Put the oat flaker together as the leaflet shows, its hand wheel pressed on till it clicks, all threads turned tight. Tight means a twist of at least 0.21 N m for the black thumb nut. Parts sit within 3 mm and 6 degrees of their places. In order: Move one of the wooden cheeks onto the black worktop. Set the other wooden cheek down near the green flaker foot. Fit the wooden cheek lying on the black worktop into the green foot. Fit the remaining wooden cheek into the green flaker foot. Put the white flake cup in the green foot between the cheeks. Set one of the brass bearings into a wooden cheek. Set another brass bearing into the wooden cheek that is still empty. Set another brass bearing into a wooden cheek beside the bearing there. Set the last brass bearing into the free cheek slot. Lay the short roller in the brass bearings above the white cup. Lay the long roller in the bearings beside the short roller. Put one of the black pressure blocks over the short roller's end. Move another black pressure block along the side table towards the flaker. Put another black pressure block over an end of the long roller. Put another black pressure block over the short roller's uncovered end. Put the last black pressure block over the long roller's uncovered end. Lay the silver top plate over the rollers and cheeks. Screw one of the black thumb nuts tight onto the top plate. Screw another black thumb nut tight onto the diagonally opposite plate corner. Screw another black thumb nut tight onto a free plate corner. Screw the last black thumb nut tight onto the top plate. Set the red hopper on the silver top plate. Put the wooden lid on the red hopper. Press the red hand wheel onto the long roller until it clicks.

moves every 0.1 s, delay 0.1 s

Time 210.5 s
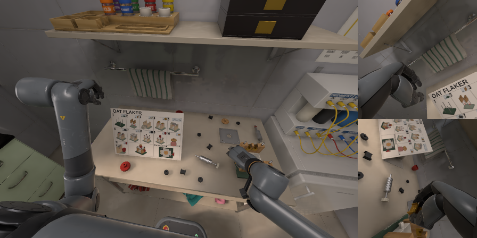C547 R575639315535588532453487587023t517525623i525565625m506564624r487542557e620589204 L416584355496594534511534407014t516469623i525438624m506438624r487460566e426619265

R551483500504517500500
R550484499504517500500
R548487499504518500500
R537499500503517499500e491510493
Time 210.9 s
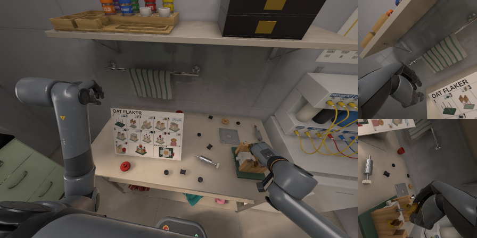C547 R597631315542587527476482595023t517525623i525565625m506564624r487542557e619586196 L416584355496594534511534407014t516469623i525438624m506438624r487460566e426620265

R526513500503516499500e487520498
R513523501503514500500e483527501
R504526501502511500500e482528502
R499521501502507499500t502529490m500488495r500501499e485521503
